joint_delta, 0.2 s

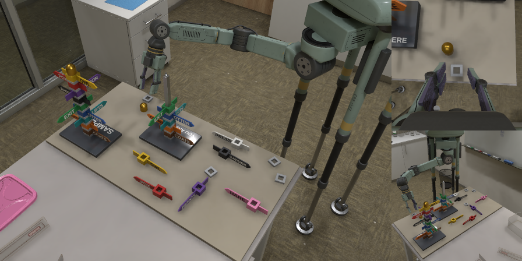R joints 80 76 -69 78 87 -86 -39, 750 -364 826, 37 24 -90, 54 -84 0, 48. Torso joints 615. Base. Camera 1079 808 1802, -30 -63 -72, -91 42 0

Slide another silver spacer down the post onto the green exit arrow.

R503478491501483513491500 B500500500
